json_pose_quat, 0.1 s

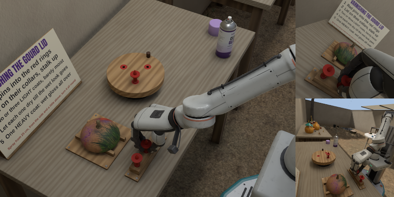R 539 250 855, 8 -1 -100, 100 -1 8, 3, tips 21 51 176, 34 79 178, 9 72 176, -14 57 86, -30 57 77. Base. Camera 167 902 1920, 33 -58 -74, -87 -49 0
{"arm": {"position": [0.539, 0.250, 0.855], "rotation": [0.029, 0.709, 0.704, 0.025], "gripper": 0.003, "thumb": [0.021, 0.051, 0.176], "index": [0.034, 0.079, 0.178], "middle": [0.009, 0.072, 0.176], "ring": [-0.014, 0.057, 0.086], "little": [-0.030, 0.057, 0.077]}, "base": [0.000, 0.000, 0.000]}

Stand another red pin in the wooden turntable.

{"arm": {"position": [0.539, 0.251, 0.857], "rotation": [0.029, 0.709, 0.704, 0.026], "gripper": 0.000, "thumb": [0.023, 0.064, 0.172], "index": [0.032, 0.072, 0.176], "middle": [0.009, 0.070, 0.175], "ring": [-0.014, 0.058, 0.083], "little": [-0.030, 0.057, 0.075]}}
